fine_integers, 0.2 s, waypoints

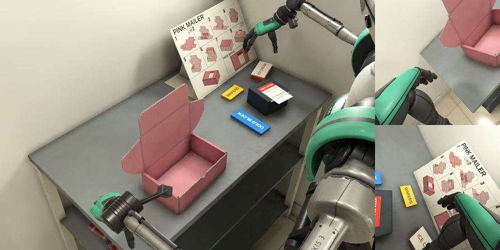R 459 -557 163, 2 -5 -100, 90 43 0, 96, tips 15 -11 123, 21 104 125, 4 106 125, -12 106 122, -28 103 103. L 456 376 173, -1 -3 -100, -87 50 -1, 96, tips 15 12 123, 21 -106 124, 4 -107 125, -12 -106 122, -29 -104 102. Base. Camera 56 767 983, 36 -65 -67, -87 -49 0
45879,-55654,16329,16554,26239,-470,9600,1538,-1096,12320,2131,10446,12456,438,10575,12540,-1224,10613,12160,-2836,10344,10279,45625,37615,17296,15678,-26995,279,9600,1484,1200,12286,2116,-10570,12421,387,-10659,12536,-1220,-10641,12156,-2854,-10448,10218,0,0,0

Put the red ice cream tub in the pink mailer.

46193,-58117,13405,18275,24470,-1072,8400,1530,-237,12385,2131,9646,12556,438,9475,12540,-1224,9513,12160,-2736,9944,10479,45616,37564,17324,15680,-26999,270,9600,1489,1210,12283,2083,-10517,12423,383,-10675,12534,-1216,-10657,12152,-2844,-10467,10230,7,-25,3
